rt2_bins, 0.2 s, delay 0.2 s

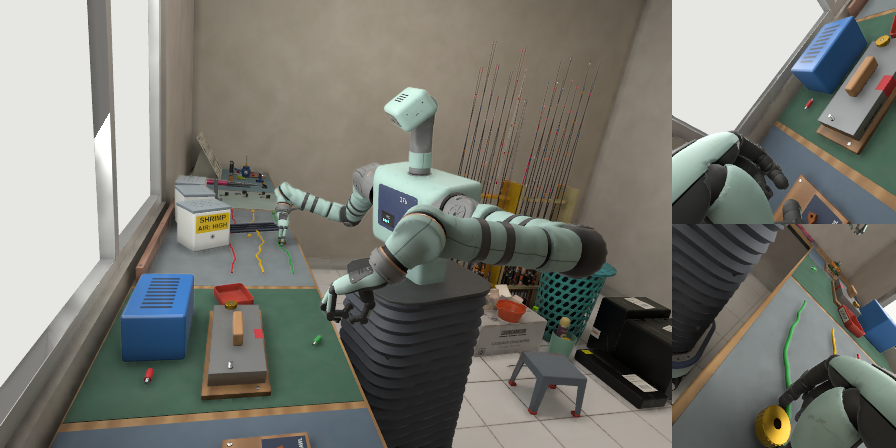R 236 -528 14, 1 0 -100, 43 90 0, 29, tips 12 10 104, 13 68 106, 5 36 62. L 490 398 217, 0 0 -100, -90 43 0, 5, tips 14 -26 90, 15 -52 92, 5 -37 62. Base. Camera 819 903 569, -48 -83 -29, -88 46 12

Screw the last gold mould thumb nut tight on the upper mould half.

0 128 128 128 128 128 128 186 129 133 129 128 124 128 128 128 128 128 128 128 128 128 128 238 128 128 128 128 128 128 128 128 128 128 128 128
